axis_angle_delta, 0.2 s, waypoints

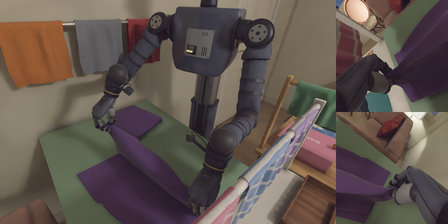R 504 -195 1003, -15 5 -99, 94 -31 -16, 0, tips 11 49 120, 21 56 125, 2 59 126, -12 52 122, -28 53 109. L 555 234 913, -14 14 -98, -96 21 17, 0, tips 15 -46 121, 17 -60 125, 3 -57 125, -12 -52 122, -28 -54 109. Base. Camera 885 295 1441, -74 -42 -53, -51 86 3

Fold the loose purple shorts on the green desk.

right position: -0.9 -0.6 0.1; rotation: -0.03 0.07 -1.00 0.9; thumb: 0.9 2.4 -1.4; index: -0.2 -1.9 -0.9; middle: 0.2 -1.2 -0.6; ring: 0.0 0.0 0.0; little: 0.0 0.0 0.0
left position: -0.4 -0.6 0.0; rotation: -0.09 -0.08 -0.99 0.5; thumb: 0.4 -2.6 -1.5; index: 0.3 2.1 -0.9; middle: 0.1 1.0 -0.5; ring: 0.0 0.0 0.0; little: 0.0 0.0 0.0
base: 0.6 0.0 0.4
